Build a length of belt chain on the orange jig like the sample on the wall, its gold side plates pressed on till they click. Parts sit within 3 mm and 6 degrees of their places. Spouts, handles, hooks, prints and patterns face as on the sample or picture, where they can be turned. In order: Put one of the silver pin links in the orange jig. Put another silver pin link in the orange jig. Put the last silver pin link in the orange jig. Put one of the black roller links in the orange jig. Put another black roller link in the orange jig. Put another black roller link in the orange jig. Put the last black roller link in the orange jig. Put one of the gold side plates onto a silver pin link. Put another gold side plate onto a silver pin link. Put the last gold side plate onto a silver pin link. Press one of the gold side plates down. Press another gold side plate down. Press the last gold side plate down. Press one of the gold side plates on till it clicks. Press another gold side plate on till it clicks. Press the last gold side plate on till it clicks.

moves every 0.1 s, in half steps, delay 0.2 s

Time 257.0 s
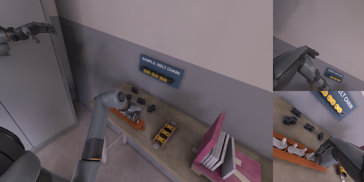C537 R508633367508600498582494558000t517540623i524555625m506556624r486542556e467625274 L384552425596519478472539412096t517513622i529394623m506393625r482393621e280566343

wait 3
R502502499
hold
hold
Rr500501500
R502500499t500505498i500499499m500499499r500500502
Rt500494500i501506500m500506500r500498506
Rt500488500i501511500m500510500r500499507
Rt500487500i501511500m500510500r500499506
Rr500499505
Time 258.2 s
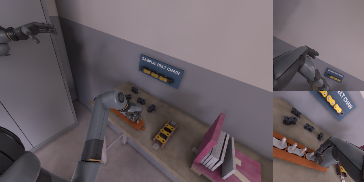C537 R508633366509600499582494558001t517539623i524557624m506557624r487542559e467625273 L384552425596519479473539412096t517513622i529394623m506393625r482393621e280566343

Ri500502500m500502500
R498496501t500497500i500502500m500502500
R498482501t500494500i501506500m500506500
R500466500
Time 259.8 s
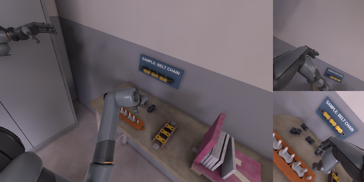C537 R516621374517598512545482588035t517521623i526573624m506573624r487540567e478620270 L384552425596519479472539412096t517513622i529394623m506393625r482393621e280566343

R522500516507464492500
R522502516504464492500
R521502517499466496500
R522502518495466497500
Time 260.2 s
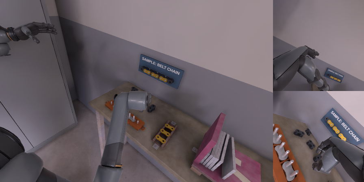C537 R521621378519596521518476595035t517521623i526573624m506573624r487540567e484617267 L384552425596519479472539412096t517513622i529394623m506393625r482393621e280566343

R523504520490464497500
R522504521490464497500
R520504520490466497500
R520506520489466499500
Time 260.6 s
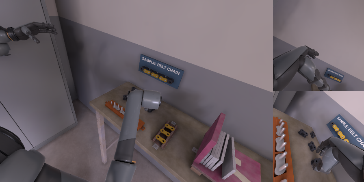C537 R525622382516596522491479597035t517521623i526573624m506573624r487540567e493609269 L384552425596519479473539412096t517513622i529394623m506393625r482393621e280566343

R520506520488464497500
R520508520489464496500
R520508520490464497500
R520508520489464499500
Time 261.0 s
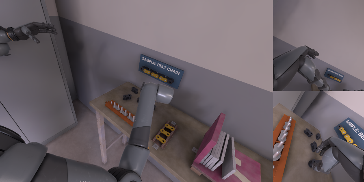C537 R530623386513598517465488593035t517521623i526573624m506573624r487540567e500601278 L384552425596519479473539412096t517513622i529394623m506393625r482393621e280566343

R520508520489466496500
R518510519489468496500
R513514513493476498500
R509516508496488498500
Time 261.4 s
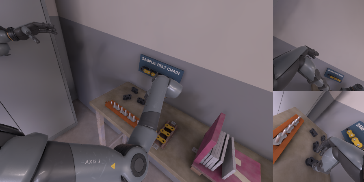C537 R535625391511599512441496580035t517521623i526573624m506573624r487540567e503592292 L384552425596519479473539412096t517513622i529394623m506393625r482393621e280566343

R504512502
R500502500500498500500
R499500498
R500500500
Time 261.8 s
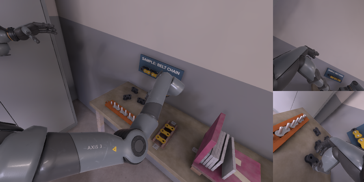C537 R537628393511599510432500573035t517521623i526573624m506573624r487540567e502588300 L384552425596519479473539412096t517513622i529394623m506393625r482393621e280566343

R500504500
R500514500
R500526497
R500532497
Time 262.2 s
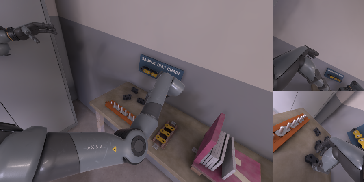C537 R537629393510599510431500573035t517521623i526573624m506573624r487540567e502588300 L384552425596519479472539412096t517513622i529394623m506393625r482393621e280566343

R499528498t500502500i500498500m500498500
R500516500500498500500t500504500i500496500m500496500
R500506500i500496500m500496500
R500500500500500500500i500496500m500496500
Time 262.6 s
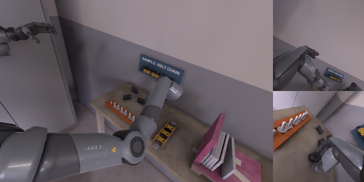C537 R537635392510599510431500572033t517522623i526572624m506572624r487540567e501590300 L384552425596519478472539412096t517513622i529394623m506393625r482393621e280566343

R500500500t500503500i500496500m500496500
Ri500496500m500496500
Ri500496500m500496500
Rt500503500i500496500m500496500
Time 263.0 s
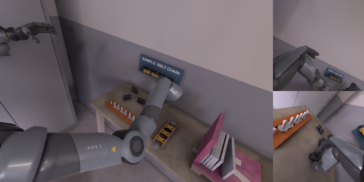C537 R537636392510599510431500572025t517525623i525567625m506567624r487540567e501590300 L384552425596519478472539412096t517513622i529394623m506393625r482393621e280566343

Ri500495500m500495500
Rt500500501i500495500m500495500
Rt500501500i500499500m500499500
Rt500507498i500499499m500499499r500500498
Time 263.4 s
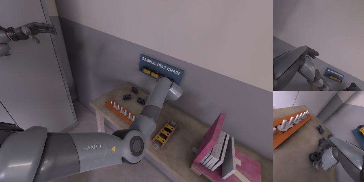C537 R537636392510599510431500572019t517527623i525563625m506563625r487540567e501590300 L384552425596519479472539412096t517513622i529394623m506393625r482393621e280566343

Rt501513497i500497499m500498498r500500497
Ri500496498m500496498r500500497
Ri500494499m500494498r500500497
Ri499493498m500494498r500500497
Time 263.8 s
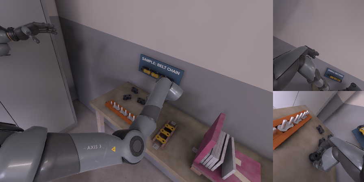C537 R537636392510599510431500572016t517530623i525562625m506562624r487540564e501590300 L384552425596519479472539412096t517513622i529394623m506393625r482393621e280566343

R499496498r500500497
Rt501509497r500500497
Rr500500497
hold
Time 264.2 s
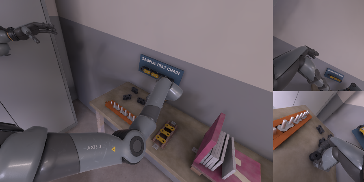C537 R537636392510599510431500572013t517531623i525561624m506560624r487540561e501590300 L384552425596519478472539412096t517513622i529394623m506393625r482393621e280566343

hold
R500482500t501510498r500501499
R499468498500502500500
R492464493503510500500
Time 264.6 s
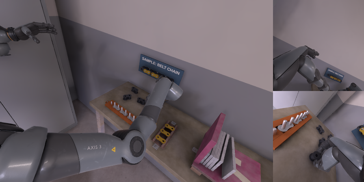C537 R537635392510599510431500572013t517531622i525560624m506560624r487540558e501590300 L384552425596519478472539412096t517513622i529394623m506393625r482393621e280566343

R488468484506520501500r500501499
R484470480510528503500
R482474476510532503500
R480476475511534501500
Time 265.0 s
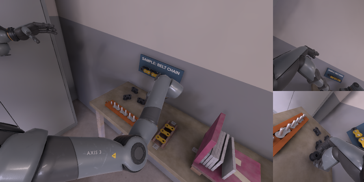C537 R535628391511599511437498577013t517531623i525560624m506560624r487541557e503592294 L384552425596519478472539412096t517513622i529394623m506393625r482393621e280566343

R479476476511534501500
R479476476511534504500
R479476476511534504500
R479480476511534501500
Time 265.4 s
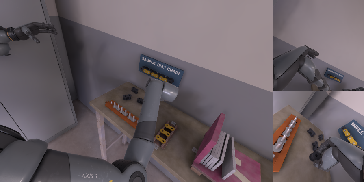C537 R530622385513598517461489592013t517531623i525560624m506560624r487542557e501600276 L384552425596519478472539412096t517513622i529394623m506393625r482393621e280566343

R479484476510532503500
R479488476507532502500
R477490477504534502500
R478492479501534504500
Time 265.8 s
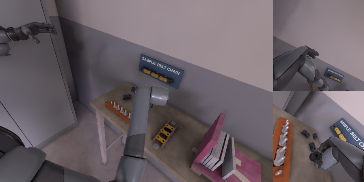C537 R526618380516597521483482597013t517531623i525560624m506560624r487542557e498604268 L384552425596519478472539412096t517513622i529394623m506393625r482393621e280566343

R480494480497534505500
R478498479494534505500
R478502479494534505500
R480504480492534506500
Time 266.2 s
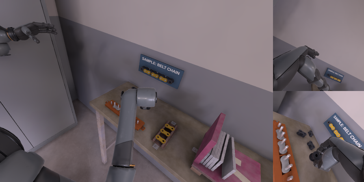C537 R522617376518597517509481598013t517531623i525560624m506560624r487542557e493609264 L384552425596519478472539412096t517513622i529394623m506393625r482393621e280566343

R480504480492534506500
R480504480492534503500
R478506479492534503500
R481506479494534505500
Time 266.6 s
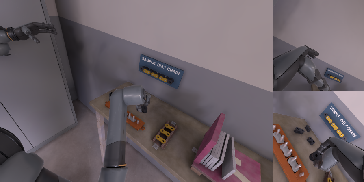C537 R517617371517598508536487592013t517531623i525560624m506560624r487542557e489613264 L384552425596519478472539412096t517513622i529394623m506393625r482393621e280566343

R484508482494532505500
R487514487495522504500
R491518492497512502500
R496514495
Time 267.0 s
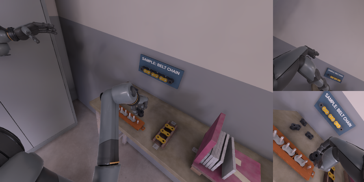C537 R513619366514599499559492581013t517531623i525560624m506560624r487542557e486615267 L384552425596519479472539412096t517513622i529394623m506393625r482393621e280566343

hold
R500498500
hold
R500500500498500501500
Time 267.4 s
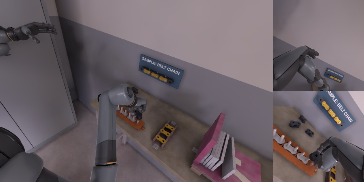C537 R512622365513599497563494577013t517531623i525560624m506560624r487542557e484616267 L384552425596519479472539412096t517513622i529394623m506393625r482393621e280566343

R500506500496500511500
R500512500494498518500
R500516500
R498514501498500504500
R497514500
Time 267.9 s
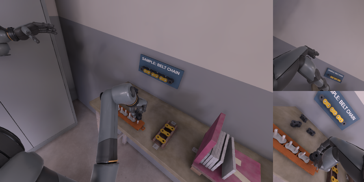C537 R512624365506600494563501578013t517531623i525560624m506560624r487542557e484616269 L384552425596519479472539412096t517513622i529394623m506393625r482393621e280566343

R499512498
hold
R500502500
hold
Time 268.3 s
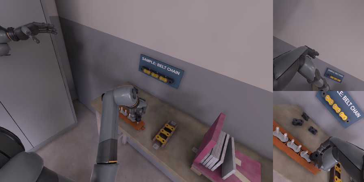C537 R512627365504600493563503578013t517531623i525560624m506560624r487542557e484617268 L384552425596519479472539412096t517513622i529394623m506393625r482393621e280566343

hold
R500510500
R499522498
R499526498502500499500
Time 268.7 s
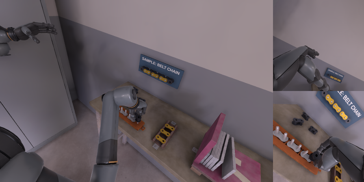C537 R512627365504600493563503578013t517531623i525560624m506560624r487542557e483617268 L384552425596519479472539412096t517513622i529394623m506393625r482393621e280566343

R500522500t501508498i500496499m500497499r500501500
R500514500t500503500i500499500m500499500
R500506500t500499500i500501500m500501500r500499500
Rt500499500i500501500m500501500r500499500
